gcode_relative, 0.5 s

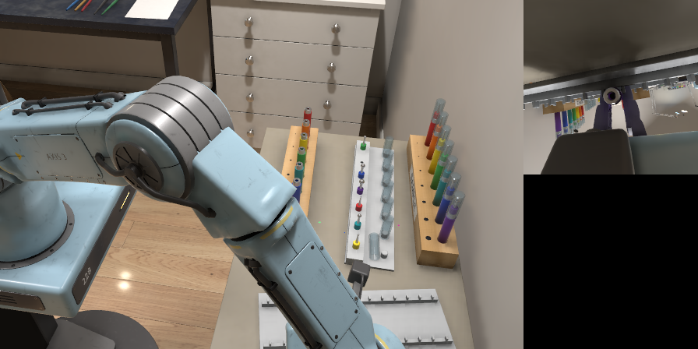R 597 -89 24, -13 70 -71, -98 -18 0, 14. Camera 546 -500 684, -11 74 -67, 99 15 1

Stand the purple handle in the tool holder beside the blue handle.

G91 G1 X-5.5 Y10.9 Z35.8 A-5.8 B-5.5 C4.7 S0.0
